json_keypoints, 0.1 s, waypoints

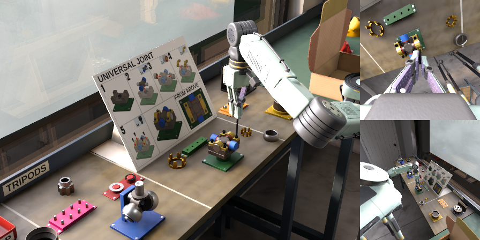R 591 34 167, 0 0 -100, -72 -69 0, 4. Base. Camera 497 1368 876, 17 -86 -49, -98 -20 0
{"arm": {"points": [590.9, 34.3, 287.1, 599.8, 42.2, 167.1, 582.5, 25.7, 167.1]}, "base": [0.0, 0.0, 0.000]}

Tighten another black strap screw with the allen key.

{"arm": {"points": [589.1, 33.0, 287.1, 599.2, 34.2, 167.1, 579.2, 32.9, 167.1]}, "base": [0.0, 0.3, 0.000]}
